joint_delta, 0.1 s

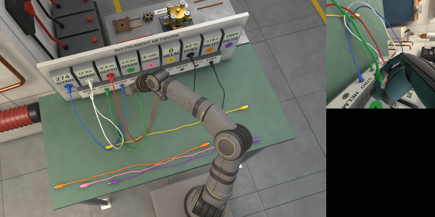R joints 45 37 71 92 -14 41 -89, 561 134 205, 56 -10 -83, -8 98 -17, 4, tips 15 26 91, 16 47 92, 6 37 53. Torso joints 580. Base. Camera 70 149 1181, 35 -10 -93, -29 -96 -1

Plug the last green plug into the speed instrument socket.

R406529413458453438544496t501511495i501490494m500500500 B500500500
